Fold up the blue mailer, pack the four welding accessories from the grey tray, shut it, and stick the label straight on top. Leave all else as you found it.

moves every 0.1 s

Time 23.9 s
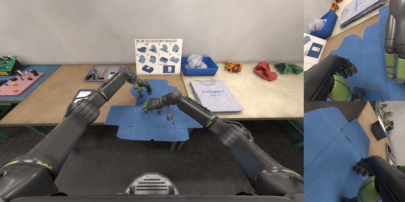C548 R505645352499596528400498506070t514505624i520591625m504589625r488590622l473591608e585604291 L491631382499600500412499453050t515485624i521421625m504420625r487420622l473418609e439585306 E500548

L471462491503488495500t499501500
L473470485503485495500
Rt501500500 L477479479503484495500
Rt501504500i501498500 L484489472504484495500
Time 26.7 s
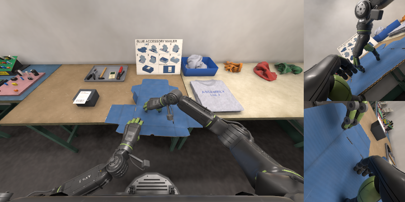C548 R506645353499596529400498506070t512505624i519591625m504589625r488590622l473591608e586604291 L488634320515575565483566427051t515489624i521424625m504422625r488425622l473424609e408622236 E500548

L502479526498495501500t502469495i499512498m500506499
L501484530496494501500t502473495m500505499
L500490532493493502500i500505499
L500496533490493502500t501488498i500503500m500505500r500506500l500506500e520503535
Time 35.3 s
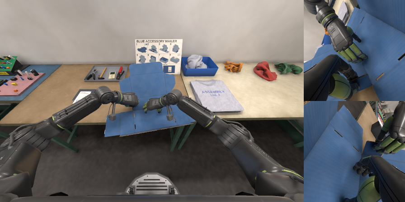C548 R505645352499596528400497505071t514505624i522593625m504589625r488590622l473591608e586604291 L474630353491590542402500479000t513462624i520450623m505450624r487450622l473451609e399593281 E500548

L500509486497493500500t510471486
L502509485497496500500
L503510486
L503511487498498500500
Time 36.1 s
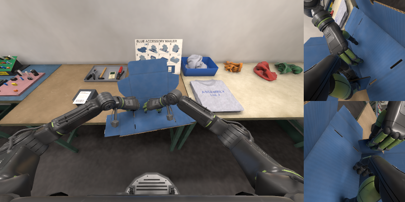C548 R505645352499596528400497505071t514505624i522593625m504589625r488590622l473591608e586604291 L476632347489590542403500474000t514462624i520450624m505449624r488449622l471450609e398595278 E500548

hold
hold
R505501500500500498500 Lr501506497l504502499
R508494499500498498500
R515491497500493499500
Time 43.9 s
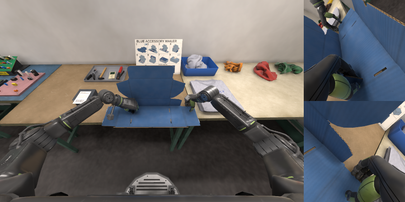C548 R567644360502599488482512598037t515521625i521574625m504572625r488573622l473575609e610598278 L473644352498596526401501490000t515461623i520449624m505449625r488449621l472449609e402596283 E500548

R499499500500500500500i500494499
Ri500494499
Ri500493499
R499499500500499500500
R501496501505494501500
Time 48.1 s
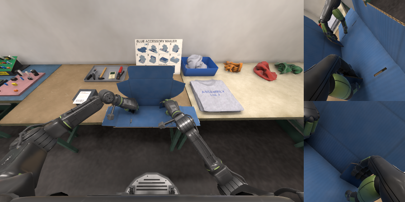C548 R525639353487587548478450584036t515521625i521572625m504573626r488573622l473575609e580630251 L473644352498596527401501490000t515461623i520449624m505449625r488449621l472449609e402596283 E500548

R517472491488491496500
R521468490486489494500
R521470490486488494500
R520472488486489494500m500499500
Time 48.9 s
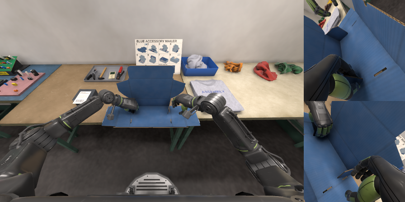C548 R540621336493599513447485584036t515521625i521572625m504573626r488573622l473575609e606612265 L473644352498596527401501490000t515461623i520449624m505449625r488449621l472449609e402596283 E500548

R510509451493491496500
R509513456494492496500
R507516465495492497500
R504521484498492499500
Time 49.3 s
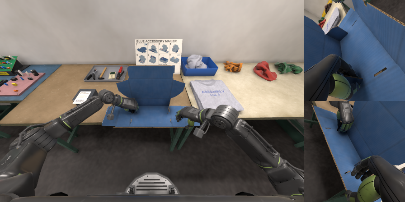C548 R545626317497600505437494577036t515521625i521572625m504573626r488573622l473575609e616608253 L473644352498596527401501490000t515461623i520449624m505449625r488449621l472449609e402596283 E500548

R501525503500492500500
R499522518500493500500
R496514526499493500500
R493503531498493499500
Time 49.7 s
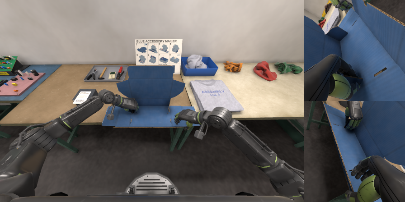C548 R544635323496600504428495570036t515521625i521572625m504573626r488573622l473575609e615609254 L473644352498596527401501490000t515461623i520449624m505449625r488449621l472449609e402596283 E500548

R489493533498493497500
R482489531498493496500
R475489525497492497500
R468490515497492497500
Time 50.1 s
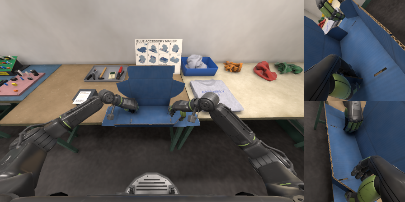C548 R538632335500600500421501561038t515519625i521572625m504573626r488573622l473575609e605608271 L473644352498596527401501489000t515461623i520449624m505449625r488449621l472449609e402596283 E500548

R465493504497492496500t500503499
R465498493498492495500
R467503485498492496500t501504499
R470508479498494497500
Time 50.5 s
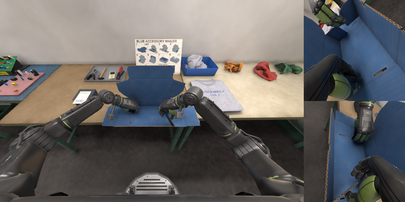C548 R523631333507600496414508551037t514520624i521572625m504573626r488573622l473575609e595609281 L473644352498596527401501490000t515461623i520449624m505449625r488449621l472449609e402596283 E500548

R474510478498496498500
R484507486499497499500
hold
R500500500t502501500
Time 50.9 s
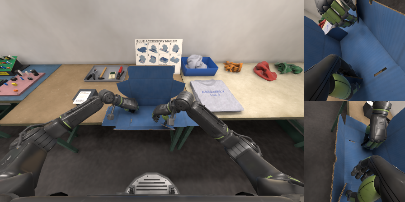C548 R516634326509599495412510546035t514522624i521572625m504573626r488573622l473575609e591611281 L473644352498596527401501490000t515461623i520449624m505449625r488449621l472449609e402596283 E500548

R500500500
hold
hold
hold
Rt501500501
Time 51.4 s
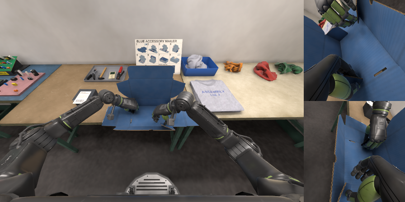C548 R516634326509599495412510546035t515522624i521572625m504573626r488573622l473575609e591611281 L473644352498596527401501490000t515461623i520449624m505449625r488449621l472449609e402596283 E500548

hold
Rt501499501
R500500500
hold
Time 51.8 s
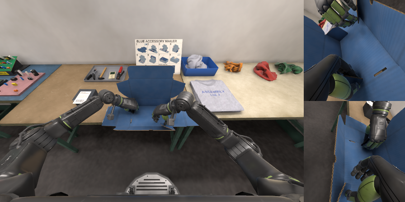C548 R516634326509599495412510546035t515522625i521572625m504573626r488573622l473575609e591611281 L473644352498596527401501490000t515461623i520449624m505449625r488449621l472449609e402596283 E500548

R504494508501501501500t501499500e500499500
R513483523502501503500e503493505
R522474527504501507500
R530468518506502511500t500500499
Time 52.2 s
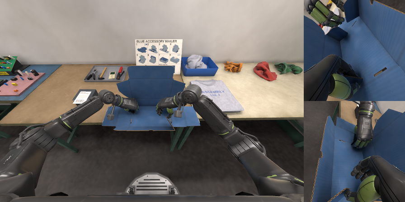C548 R523626335502600500412502548036t516521625i521572625m504573626r488573622l473575609e594609282 L473644352499596527401501490000t515461623i520449624m505449625r488449621l472449609e402596283 E500548

R537471504507502513500t499500499
R542480495508503514500
R545491489509503515500t499500500
R547499486509503515500e537500436
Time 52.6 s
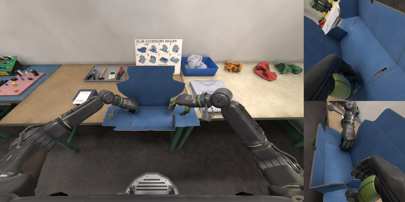C548 R540618333480597513417477550036t515521624i521572625m504573626r488573622l473575609e610607266 L473644352498596527401501490000t515461623i520449624m505449625r488449621l472449609e402596283 E500548

R549503484509503515500e530498433
R548506484509503515500e521497434
R546511485509502515500e507503439
R543520486510502515500
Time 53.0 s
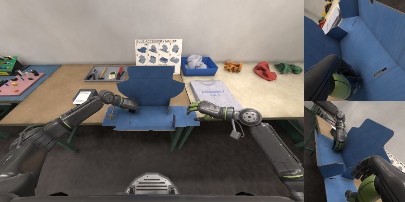C548 R560621327460587527427452548036t515521624i521572625m504573626r488573622l473575609e619607238 L473644352498596527401501489000t515461623i520449624m505449625r488449621l472449609e402596283 E500548

R537530487510502515500
R531537488509502514500
R522541490509501513500
R511544492508500512500
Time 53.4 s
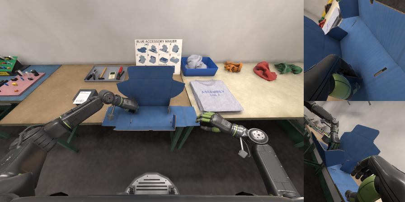C548 R572636322444572540441431541036t515521624i521572625m504573626r488573622l473575609e607618224 L473644352498596527401501489000t515461623i520449624m505449625r488449621l472449609e402596283 E500548

R502540499507500510500
R498531508505500507500
R496520518502499504500
R495509526
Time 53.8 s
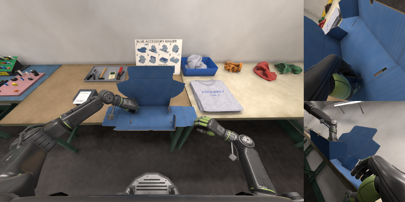C548 R572647327437563544448423536036t515521624i521572625m504573626r488573622l473575609e597624229 L473644352498596527401501489000t515461623i520449624m505449625r488449621l472449609e402596283 E500548

R495496526499500499500t500499500i500501500r500501500l500501500
R494485522499500498500
R492473515498499497500t500497500i500503500m500503499r500503500l500503500
R489462509497498496500e518490505
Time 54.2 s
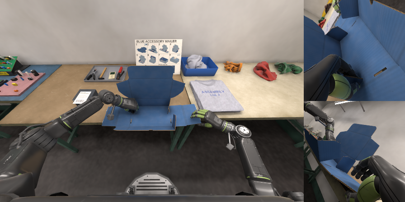C548 R569639335438567542445425537040t515519624i521574625m504574625r488575622l473577609e599624236 L473644352498596527401501489000t515461623i520449624m505449625r488449621l472449609e402596283 E500548

R484457505497497495500t500495500i500504500m500505500r500504500l500505500e520487505
R477458505497496495500t500495500i500503500e518487510
R471461506497494496500t500492500i500506500m500506500r500506500l500505500
R465467506497493495500i500504500m500504500 L497512499499500501500
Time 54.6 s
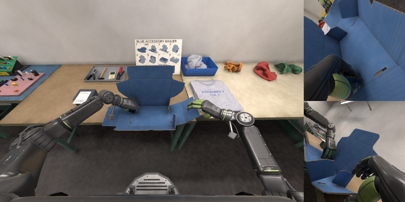C548 R559622337440573534437431536054t514510624i521579625m504580625r488580622l473582609e607618241 L473644352498596527401501489000t515461623i520449624m505449625r488449621l472449609e402596283 E500548

R460472506497492494500t500493500i500506500m500506500r500506500l500506500
R457477506497491493500t501496500l500504500
R455483507496490492500t501495500i500506500m500506500r500506500l500506499
R453488507496489492500
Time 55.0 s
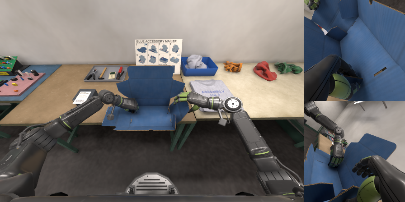C548 R540614339446581522425441530070t514501624i521586625m504586625r488586622l472589609e608614255 L473644352498596527401501490000t515461623i520449624m505449625r488449621l472449609e402596283 E500548

R455494506497490491500t501499500i500504500m500504500l500501500
R460499506497492491500t502503500
R462507506496493491500t502504500m500501500
R464513507497494490500t501504501l500501500
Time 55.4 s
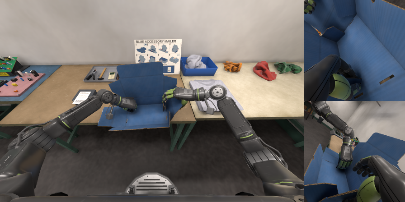C548 R527612341455589512414454522071t516502624i521588625m504588625r488588622l472589609e602610272 L470643354497596528401500488000t515465624i519450623m505454623r488452620l473450608e400596283 E500548

R465518506497494488500t500504501 L504514494
R466523505496493485500t499505501r500501500l500502500
R480516506497495487500
R495506502t499506500
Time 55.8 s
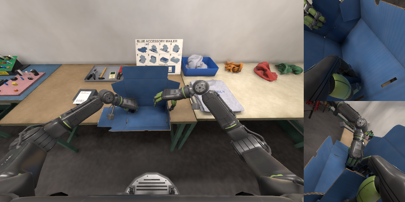C548 R519619342472596505406471517073t516500624i521588625m504588625r488589622l473589609e597607282 L473644353498596527401501489000t516463624i520448624m505454623r488452620l472450608e402596282 E500548

Rt499509500
Rt499510500
Rt499510500
R500496499501501503500
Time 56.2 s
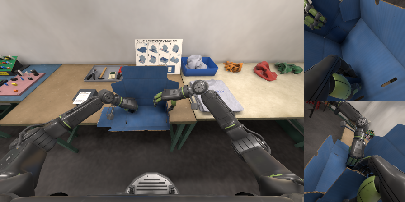C548 R519619342472596505406471517071t515502624i521588625m504588625r488589622l473589609e596607282 L472644353498596527401501489000t516463624i520449624m505454623r488452620l472450608e402596282 E500548

R502488498502502508500t499510501 L500514496
R503482498502502511500t500510501
R501482498502502511500t501510501
R496488498501502509500
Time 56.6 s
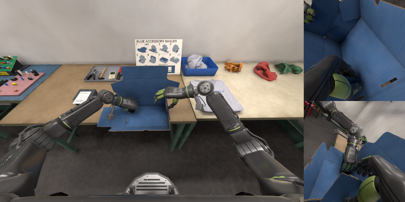C548 R519613341460591509411459519066t514507625i521588625m504588625r488589622l473589609e598608279 L472644353498596527401501489000t516463624i520449624m505454623r488452620l472450608e402596282 E500548

R488496499t501506500
R484503500500499500500t502505500
R483508501499498496500
R485513502498498492500t502506500
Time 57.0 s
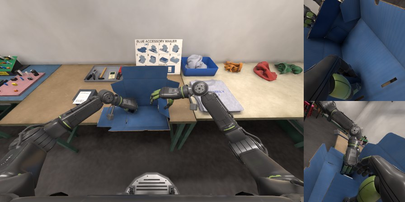C548 R513615341462592507409462518067t514506625i521588625m504588625r488589622l473589609e594609281 L472644353498596527401501489000t516463624i520449624m505454623r488452620l472450608e402596282 E500548

R487517502498497490500t502505500
R491515501499497492500
hold
R500504500500500500500
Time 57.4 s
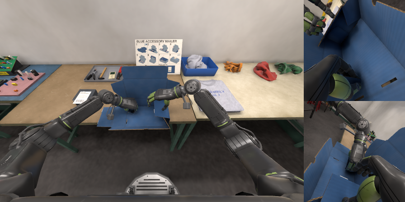C548 R510619342472596505405472515067t516506624i521588625m504588625r488589622l473589609e591607286 L472644353498596527401501489000t516463624i520449624m505454623r488452620l472450608e402596283 E500548

hold
R500503500
R506493501500502503500t500503500
R516474502501507506500
R527464502502511507500t499501500i500501500m500501500r500501500l500503499
